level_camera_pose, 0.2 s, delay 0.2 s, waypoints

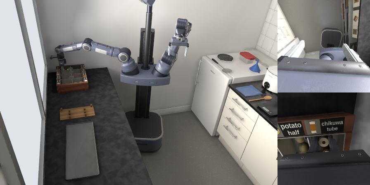R -699 1183 2105, 1 100 0, -28 0 96, 26. L 319 731 1619, 0 100 0, -100 0 2, 110. Base. Camera 1248, 3 56 83, 100 -5 0
R325796776501600500472500596026 L580683655500600500400500502110 B500500500

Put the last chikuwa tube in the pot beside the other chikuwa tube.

R325799776500600500472500596029
